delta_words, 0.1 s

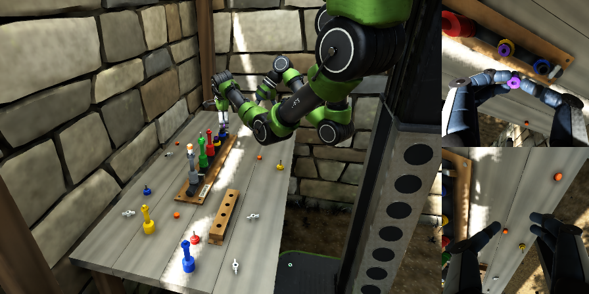R 176 524 1178, 0 100 -1, 99 1 15, 48, tips 0 -33 145, 12 32 146, -12 32 146. L -14 554 1157, 0 100 -5, -8 5 100, 12, tips 0 15 129, 12 -13 131, -12 -14 131. Base. Camera 1476, -2 50 87, 100 5 0

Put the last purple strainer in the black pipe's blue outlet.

R right 0 tipaway 0 close 1t500500500i500500500m500500500 L left 7 down 6 away 47 cw 1 close 12t500498499i500501499m500502499 B500500500
